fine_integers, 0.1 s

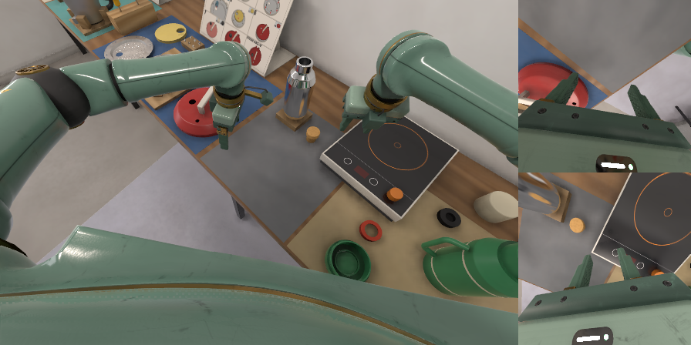R 505 -152 172, 24 1 -97, 4 -100 0, 46. L 486 163 106, 0 11 -99, -100 6 0, 90. Base. Camera 119 12 587, 46 9 -88, 18 -98 0
50492,-15248,17223,-31111,-657,-3787,4578,48577,16259,10647,-21021,22255,1174,9036,0,0,0

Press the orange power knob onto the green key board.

done
